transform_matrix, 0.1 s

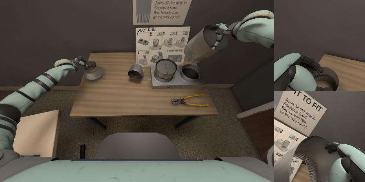R 614 -388 354, 29 14 -95, 93 -28 24, 81, tips 0 -22 93, 19 110 90, 3 111 91. L 628 344 172, 48 -47 -74, -70 -72 1, 35, tips 13 -15 104, 18 -63 105, 4 -63 105. Base. Head 0 54. Camera 106 -1 680, 51 0 -86, 0 -100 0
right matrix: 0.227 0.930 0.291 0.614 0.950 -0.277 0.145 -0.388 0.215 0.243 -0.946 0.354; gripper: 0.081; thumb: 0.000 -0.022 0.093; index: 0.019 0.110 0.090; middle: 0.003 0.111 0.091
left matrix: 0.535 -0.699 0.475 0.628 -0.517 -0.715 -0.470 0.344 0.669 0.006 -0.744 0.172; gripper: 0.035; thumb: 0.013 -0.015 0.104; index: 0.018 -0.063 0.105; middle: 0.004 -0.063 0.105
base: 0.000 0.000 0.000
head: 0.001 0.951

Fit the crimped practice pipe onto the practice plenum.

right matrix: 0.331 0.916 0.225 0.618 0.933 -0.354 0.070 -0.394 0.143 0.186 -0.972 0.321; thumb: 0.012 -0.051 0.062; index: 0.025 0.121 0.080; middle: -0.001 0.133 0.069
left matrix: 0.534 -0.699 0.475 0.628 -0.518 -0.715 -0.470 0.343 0.668 0.005 -0.744 0.172; gripper: 0.036; index: 0.018 -0.064 0.106; middle: 0.004 -0.064 0.105
